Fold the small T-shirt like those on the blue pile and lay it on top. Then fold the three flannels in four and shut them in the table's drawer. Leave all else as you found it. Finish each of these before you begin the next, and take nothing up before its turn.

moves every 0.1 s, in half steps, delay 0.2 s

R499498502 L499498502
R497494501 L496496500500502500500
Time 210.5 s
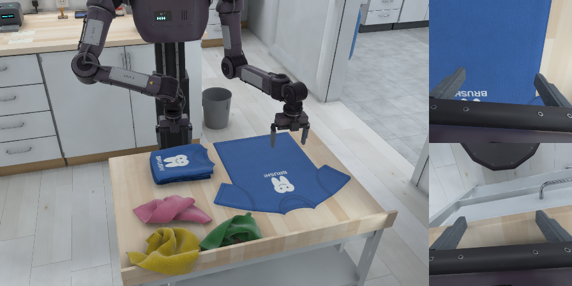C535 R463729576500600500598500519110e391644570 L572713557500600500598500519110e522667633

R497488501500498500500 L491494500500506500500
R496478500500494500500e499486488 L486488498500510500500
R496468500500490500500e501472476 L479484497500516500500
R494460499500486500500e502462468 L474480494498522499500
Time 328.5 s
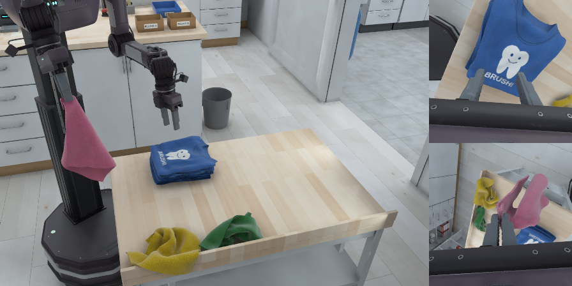C535 R405627479527591468441542569004e318549481 L465690547511599488564484425050e412644630

B495538440
B495535445
B496532450
B496529455
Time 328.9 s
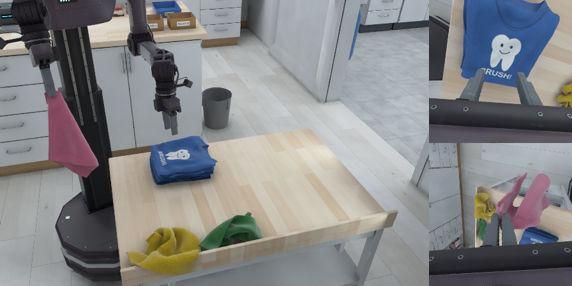C535 R391627487519591463457542580004e305549510 L464690540508599486546484413050e433644632

B496525461
B497520468
B498516475
B498512481
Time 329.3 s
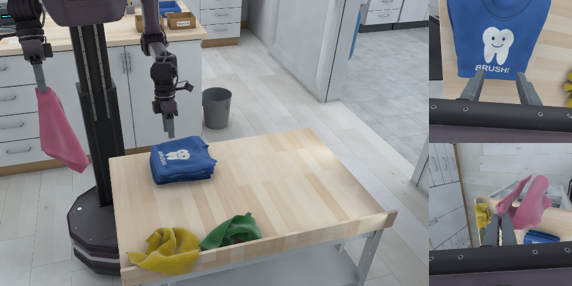C535 R384627492515591461467542585004e302549523 L463690536506599485535484408050e441644632

B499508487
hold
B500503499
B500508500
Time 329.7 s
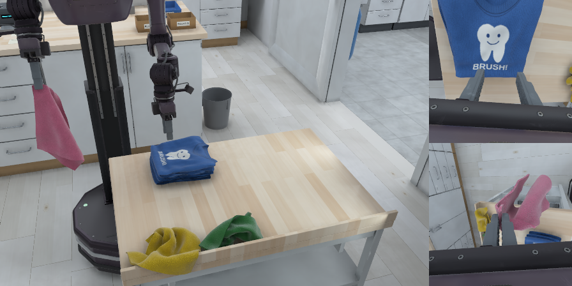C535 R381627495512591460472542587004e301549531 L463690534505599485530484406050e447644631

B500515500
B500521500
B499528501
B499534501
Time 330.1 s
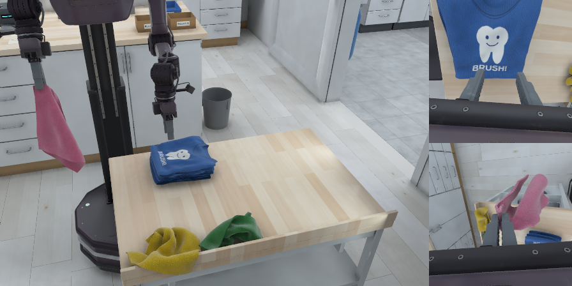C535 R382627495513591460473542587004e304549532 L465690534505599485529484406050e450644632

B500540500
B501545500
B500549500
B500553500
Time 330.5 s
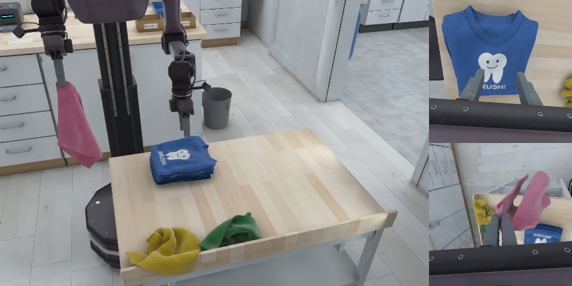C535 R397627501512591460472542586004e318549536 L479690540505599485530484406050e463644637

R502498505 B500557500
B500560500
B500563500
B500565501
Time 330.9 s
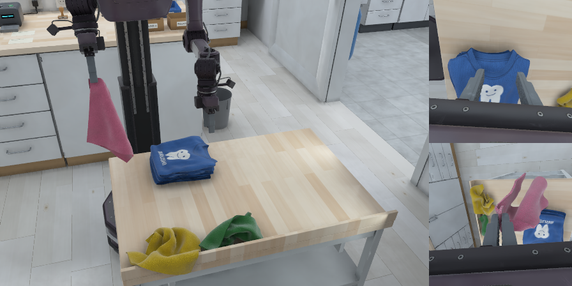C535 R422627509512591460472542587004e346549546 L504690548505599485530484406050e491644646

B500566501
B500567500
B500567500
B500566500
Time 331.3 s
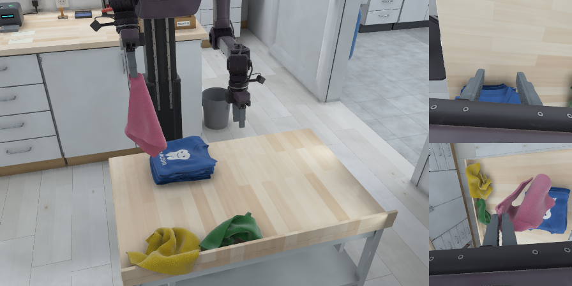C535 R450627518512591460472542586004e374549555 L532690557505599485530484406050e519644656

B500564500
B500562500
B500560501
B500557501
